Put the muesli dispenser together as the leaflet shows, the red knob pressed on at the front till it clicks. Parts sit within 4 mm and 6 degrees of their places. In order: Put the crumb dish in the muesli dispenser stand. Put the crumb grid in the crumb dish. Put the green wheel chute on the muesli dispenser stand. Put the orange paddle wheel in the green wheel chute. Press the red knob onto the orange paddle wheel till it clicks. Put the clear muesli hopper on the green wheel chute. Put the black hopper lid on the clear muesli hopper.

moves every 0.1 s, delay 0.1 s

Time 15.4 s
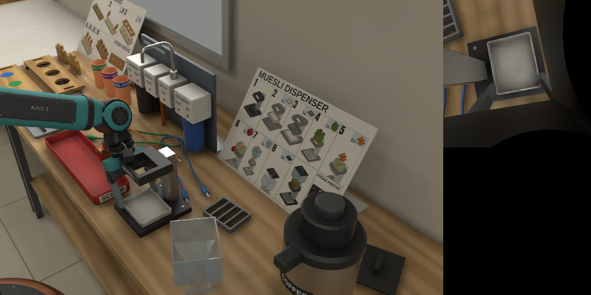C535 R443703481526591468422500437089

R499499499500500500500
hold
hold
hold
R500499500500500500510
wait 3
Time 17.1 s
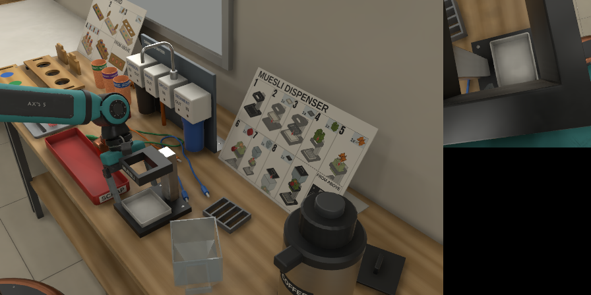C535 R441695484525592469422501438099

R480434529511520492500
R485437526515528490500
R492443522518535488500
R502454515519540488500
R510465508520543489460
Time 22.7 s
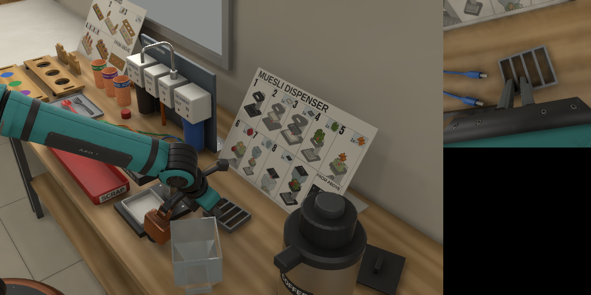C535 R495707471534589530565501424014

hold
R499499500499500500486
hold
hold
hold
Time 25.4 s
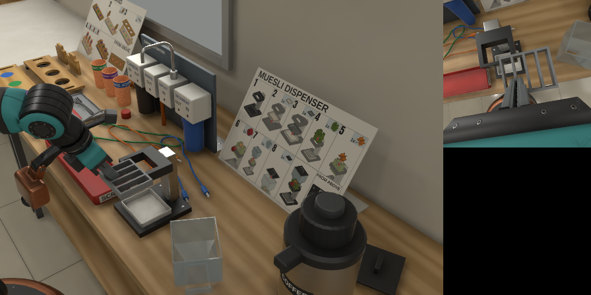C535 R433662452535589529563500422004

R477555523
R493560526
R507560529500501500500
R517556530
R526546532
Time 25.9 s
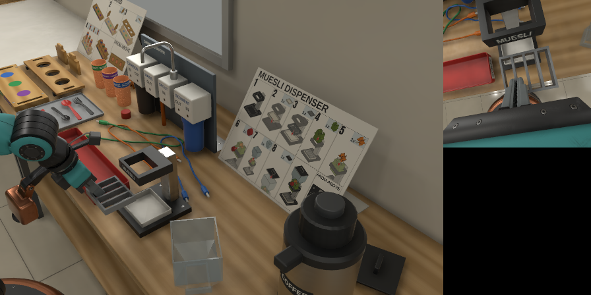C535 R427683461536589528562500422004

R532535532
R533524530
R531517526
R524511520
R517508513
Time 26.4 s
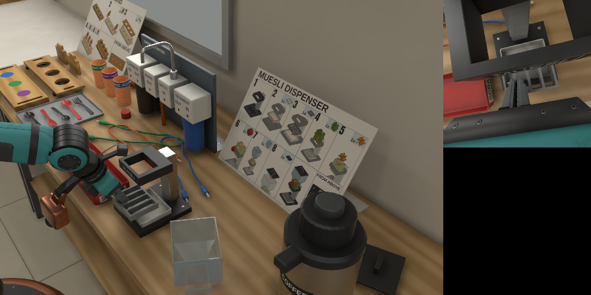C535 R438696473535589528562500422004

R509504507
hold
hold
hold
hold
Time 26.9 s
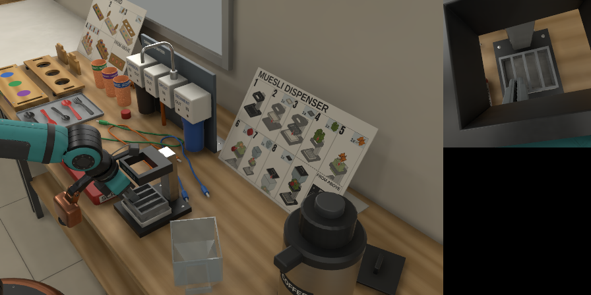C535 R442698476536589528562500422004

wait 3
R500500499
R500502498500500501500
R500503498
R500504498
R500505499
R499505499
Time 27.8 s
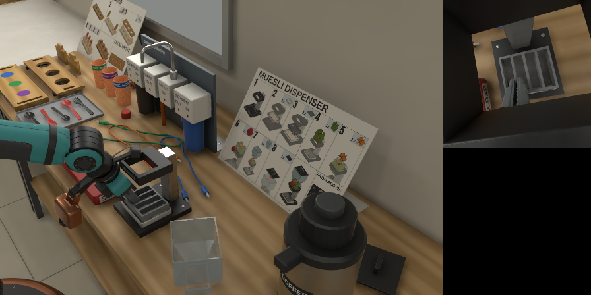C535 R442700475535589528562501422004

R499505500
R499505500
R499505500
R500505500
R499505499
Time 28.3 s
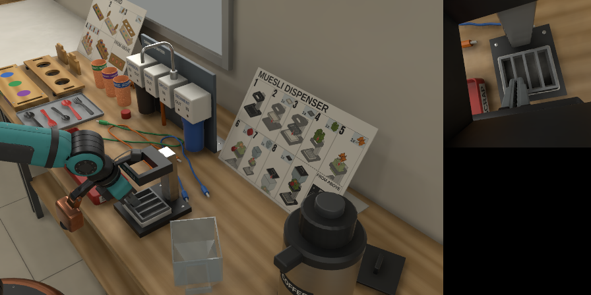C535 R442702476535589528562501422004

R499505499
R499504499
hold
R499501500
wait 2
R499499500
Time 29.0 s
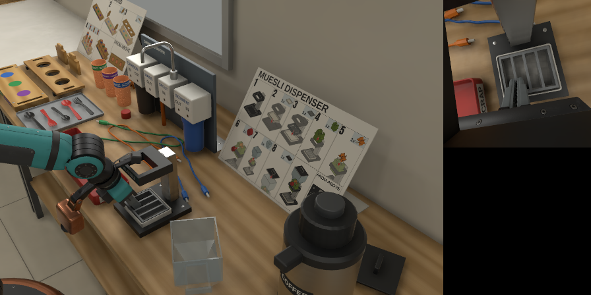C535 R442704476535589528562500422004

hold
hold
hold
R499499499500500500510
R499499499500500500509
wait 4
R496489497
R490480495500499500500
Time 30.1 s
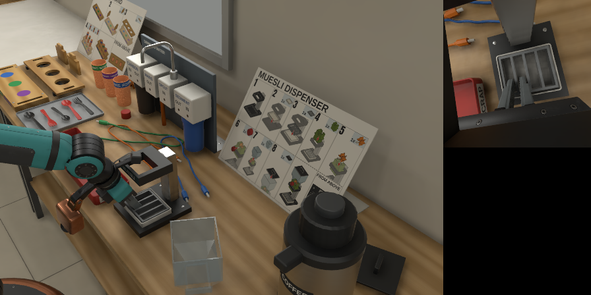C535 R442704475535589528562500422013

R477469498498494498500
R465465505496489496500
R454470519492481494500
R448478531490475492500
R448486541488471492500
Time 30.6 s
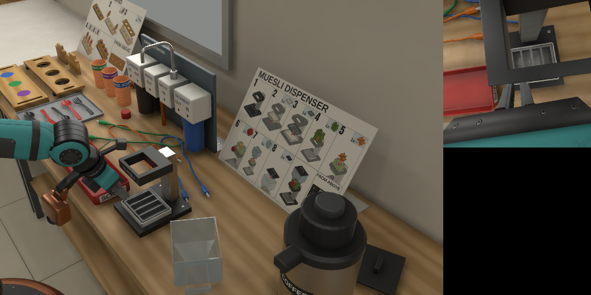C535 R431693478535589528572493431013

R452489545488469491500
R457490549488469491500
R463490552489468491500
R467490557488468491540
R472490562488466491540
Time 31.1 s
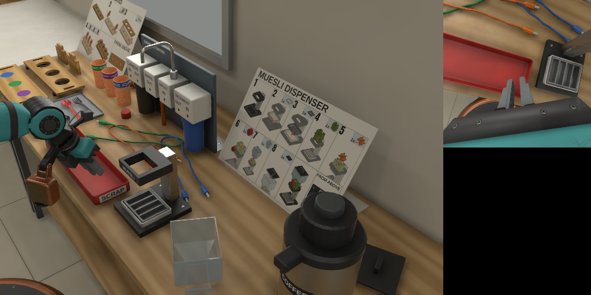C535 R413688496535590527591474468013

R476489567487465491540
R482489571487465490531
R487489573487465490500
R491489575487465490500
R493489575487465491500
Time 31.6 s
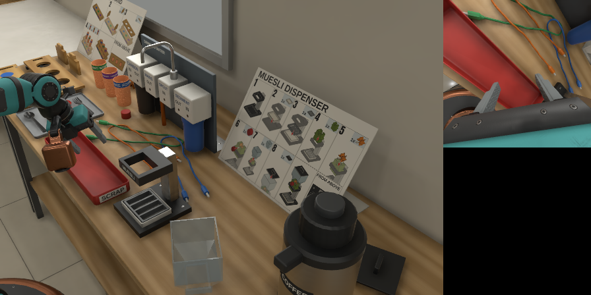C535 R405684523535590526590460518074

R493489575487466491500
R493488574488466490500
R493488574488466490500
R494488573488466490500
R494489573488466491500
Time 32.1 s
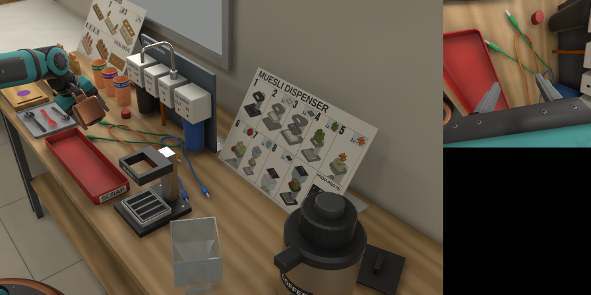C535 R403680552535590526564457564074

R494489573488466491500
R494488572488466491500
R494487572488466490500
R494487572488466490500
R494487572488467490500
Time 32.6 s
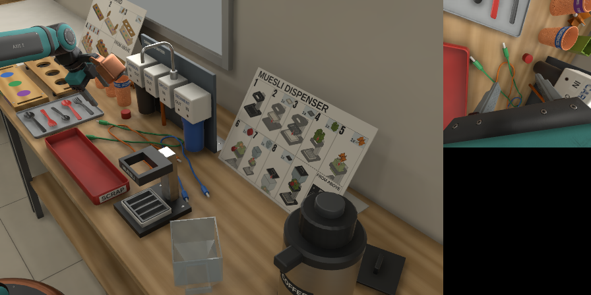C535 R401675582534591525521467592074

R495488572488467491500
R498489572488467491500
R503490571488467491500
R510492570489469492500
R521494567490472492500
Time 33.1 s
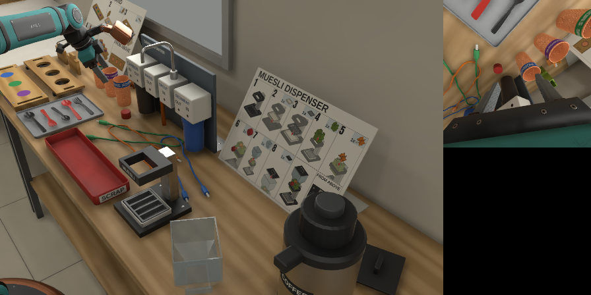C535 R400671611534591524473485595074

R532497563492476494500
R544500556493480495500
R552503547495485496500
R558506537497490497500
R556510528499494498500
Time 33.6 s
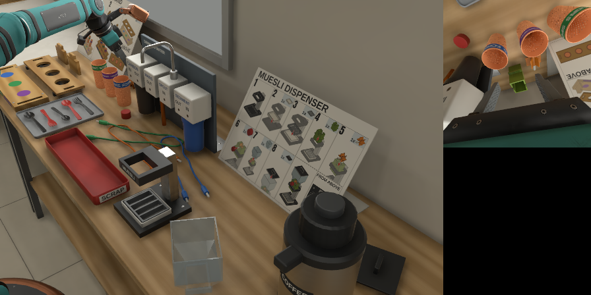C535 R415671635534591524445499583074

R547515519
R534517512
R520517505
R510512502
R503507500
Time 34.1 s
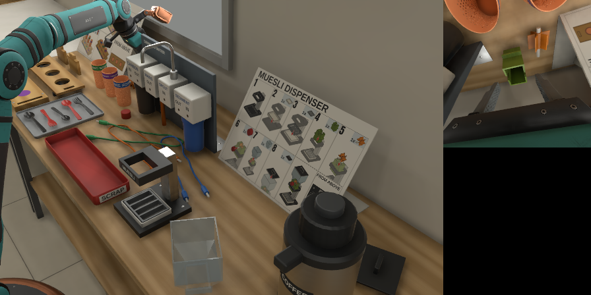C535 R430678642534591525441500581074

R501503499
hold
hold
hold
hold
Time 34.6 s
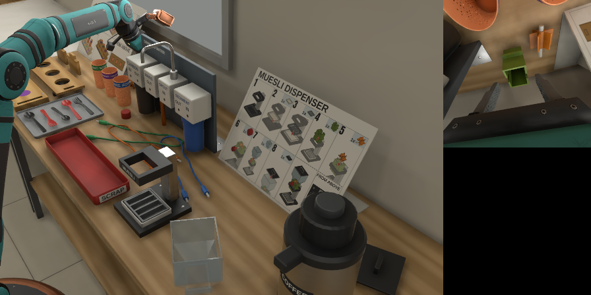C535 R431679642534591525442500581074

R499498499
hold
R499497498
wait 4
R500507499
R501515499
R501524499
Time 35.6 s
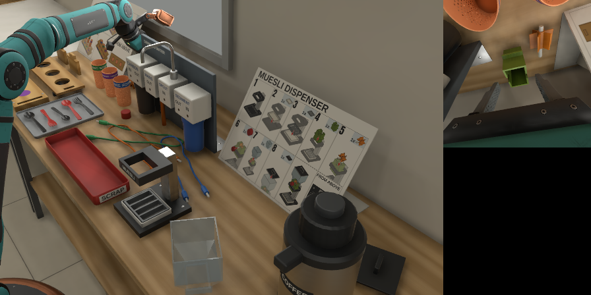C535 R431680642534591525442500581074

R501527498
R500524498
R500518498
R500510499
hold
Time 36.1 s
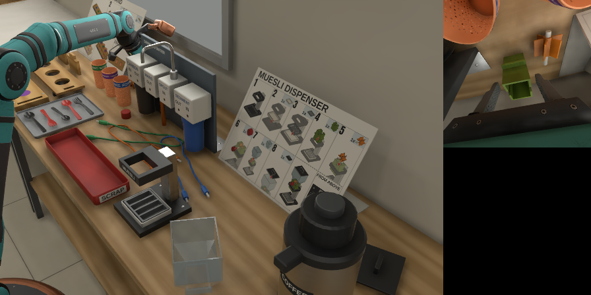C535 R431690642534591525442500581074

hold
R499499498500500500467
hold
hold
R500498499
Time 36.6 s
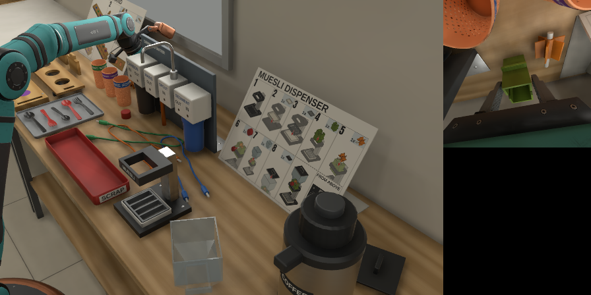C535 R431691642534591525442500581051

hold
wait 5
R500487498
R499475498
R493459495499497500500
R485448493498494500500
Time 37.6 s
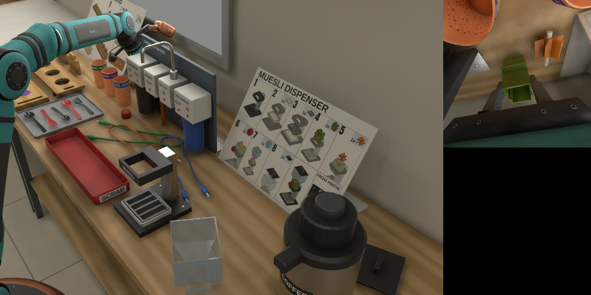C535 R431687642534591525442500581051

R474444488497490500500
R464443484496487501500
R458444480496485502500
R455445478495484502500
R456446475495483502500
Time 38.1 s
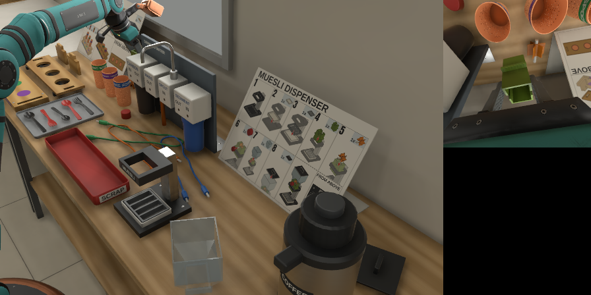C535 R420666637529592525430503571051

R457449470495482502500
R462452462496481503500
R468456453497480503500
R476463444497480503500
R483471437498481503500
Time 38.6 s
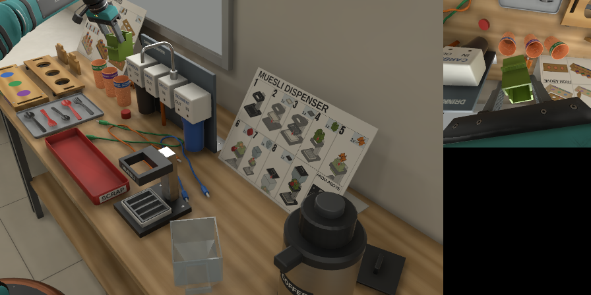C535 R404647623520595526414505550051

R493480432498482502500
R500488430499484502500
R506494429499485502500
R510499429500487502500
R512501429500487502500
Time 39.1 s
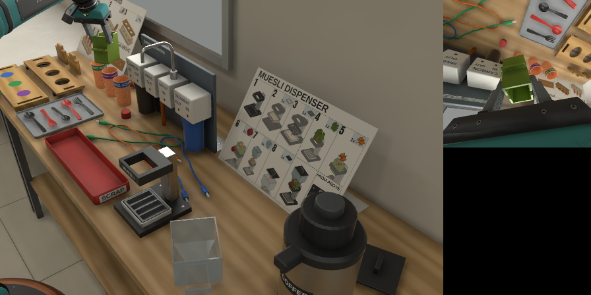C535 R402641597511596528404503528051

R513502428500487502500
R513501429500487502500
R513501429500487502500
R513502429501488501500
R513502429501488501500
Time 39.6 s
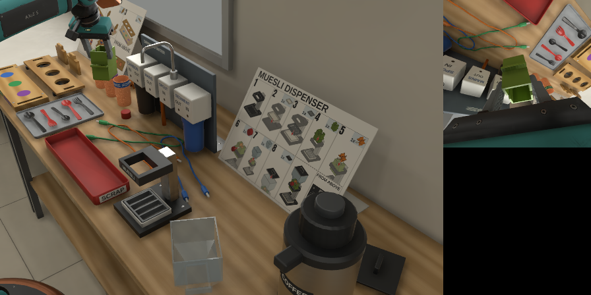C535 R408642569503596529401500510051

R513502429501488501500
R515501429501487501500
R517501430501487501500
R520500431501486501500
R522500432501486501500
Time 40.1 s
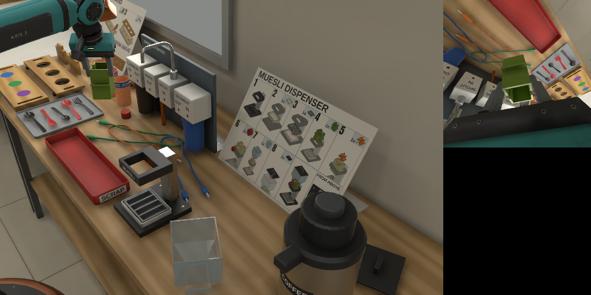C535 R414643541496595532400498492051

R525499433501486501500
R528499434502486501500
R530498435502486501500
R532498437502485501500
R534497438502485501500
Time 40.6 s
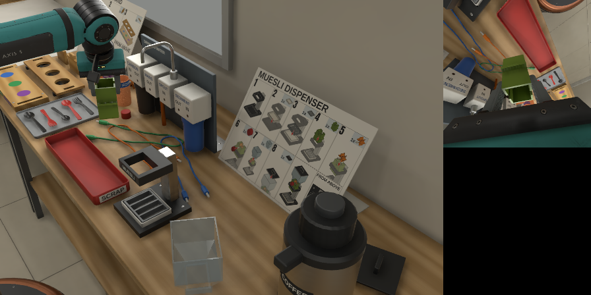C535 R424643514488594533404497472051

R537497439502485500500
R538497440502485500500
R539497440502485500500
R539496440502485501500
R538496441502486501500
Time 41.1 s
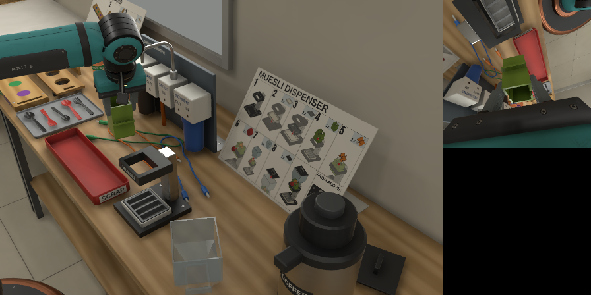C535 R439642490480592534412499453051

R536499445502487501500
R529505454502489500500
R522513465501492500500
R513516479500495500500
R507516489500497500500
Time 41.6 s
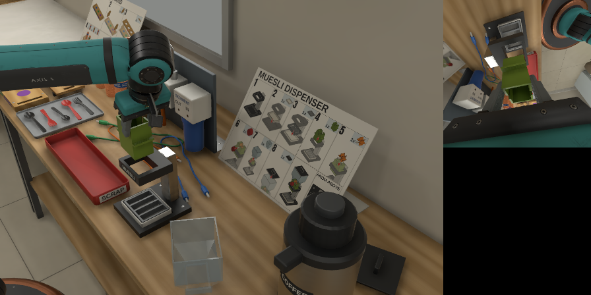C535 R451644471475591534421500439051

hold
hold
R499500500
hold
hold
hold
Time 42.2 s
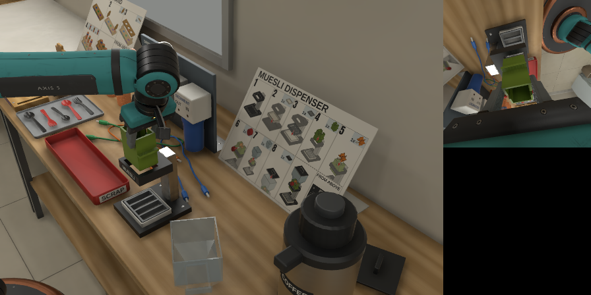C535 R453648470474591533422500438051

R499499500
R498499501
hold
R498499501
hold
hold
R499499500
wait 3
R498500499
R498501499499500501500
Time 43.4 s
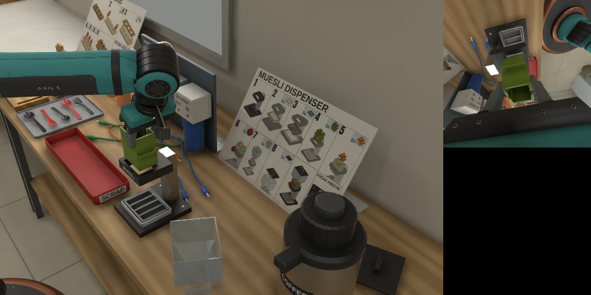C535 R452648470474591533422500438051

R498503499
R498505500
R498506500
R498506500
R499506500
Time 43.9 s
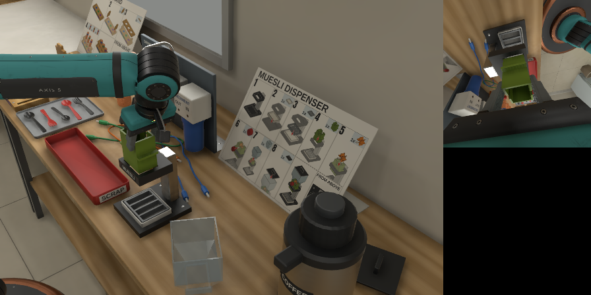C535 R452651470473591532422499438051

R499506500
R499506500
R499505500
R499505500
R499505500
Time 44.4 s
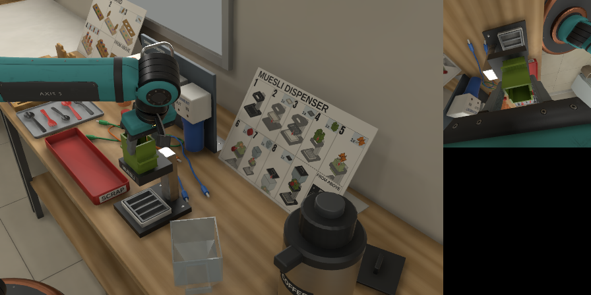C535 R452653470473591532422499438051

R499506500
R499506500
R498506500
R498506500
R498506500
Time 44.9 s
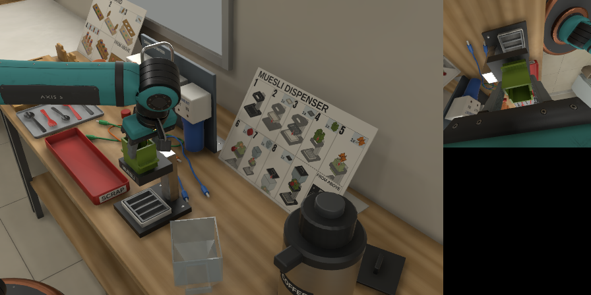C535 R452656470473591532422499438051

R499506500
R499506500
R499506500
R499505500
R499505500
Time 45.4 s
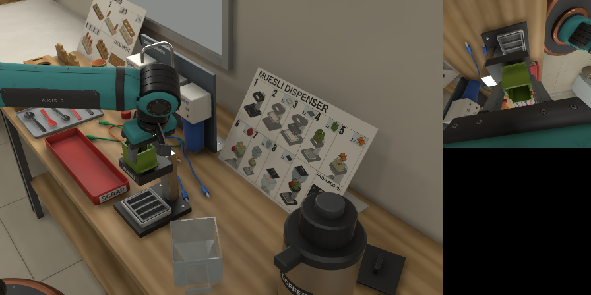C535 R452659470473591532422499438051

R499506500
R499505500
hold
R499499500
hold
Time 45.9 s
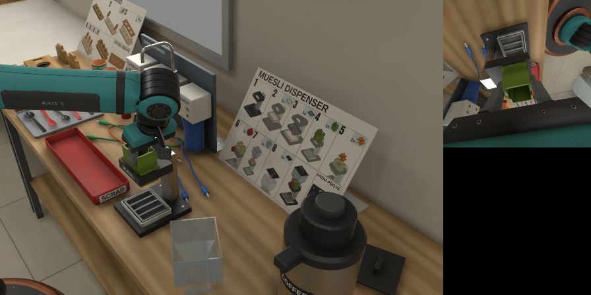C535 R452661470473591533422499438051

hold
hold
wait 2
R499499500500500500514
hold
hold
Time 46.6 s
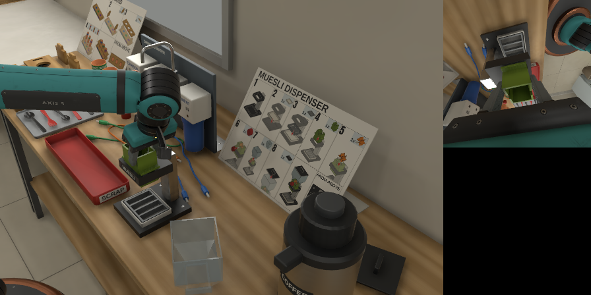C535 R452661470473591532422499438065

hold
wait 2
R501489496
R504477492
R507461490501500499500
R507452494501499499500
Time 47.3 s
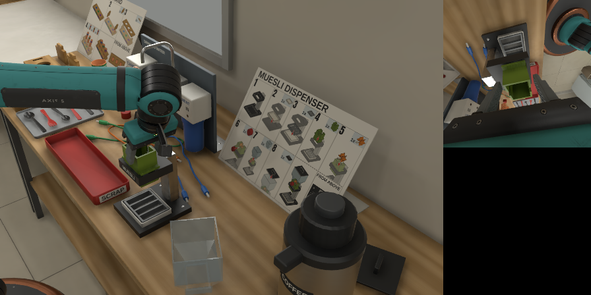C535 R453655468473591533422499438065

R498458514501497498500
R486471537501494497500
R476485556501492496500
R471490564501491495500
R470492567501491495500
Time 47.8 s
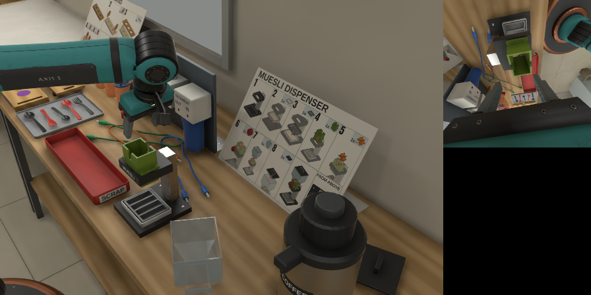C535 R449644481475591531427503432065

R470493567502491495480
R470494568502491496500
R469494567502491496500
R469494567502490496500
R469494567503490495500
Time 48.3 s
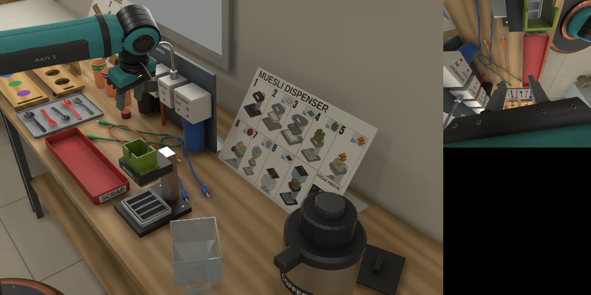C535 R437642508477593529436508423045

R470493567503489495500
R470493567503488494500
R470492567502486494500
R469493567502485494500
R469492567502484493500
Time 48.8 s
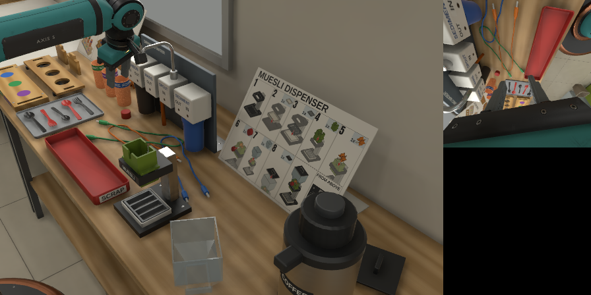C535 R426639535479594527451514414045

R469492567503483493500
R469492566503481493500
R470492566502479492500
R470493566502478492500
R471494567502478492500
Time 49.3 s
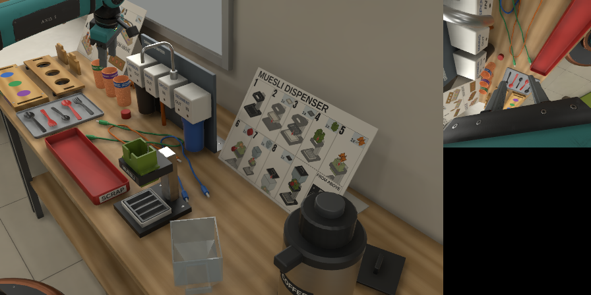C535 R414636562483596524477520405045

R473497567502478492500
R476502568501478493500
R481509568501478493500
R485515568501479494500
R490522566501481494500
